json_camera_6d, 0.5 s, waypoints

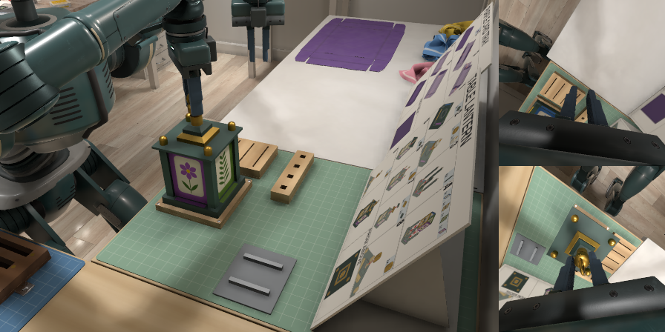R -98 -110 772, 3 82 57, -36 -53 77, 25. L 21 -250 984, 3 82 57, 100 -3 0, 18. Base. Camera 563, -3 -82 -57
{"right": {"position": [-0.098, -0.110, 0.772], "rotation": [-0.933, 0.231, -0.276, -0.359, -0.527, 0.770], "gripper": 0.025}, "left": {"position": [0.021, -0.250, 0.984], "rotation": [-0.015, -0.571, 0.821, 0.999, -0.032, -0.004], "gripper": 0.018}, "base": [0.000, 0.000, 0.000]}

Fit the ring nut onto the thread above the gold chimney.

{"right": {"position": [-0.098, -0.106, 0.774], "rotation": [-0.965, 0.176, -0.193, -0.259, -0.547, 0.796], "gripper": 0.015}, "left": {"position": [0.021, -0.250, 0.984], "rotation": [-0.015, -0.571, 0.821, 0.999, -0.032, -0.004], "gripper": 0.018}, "base": [0.000, 0.000, 0.000]}
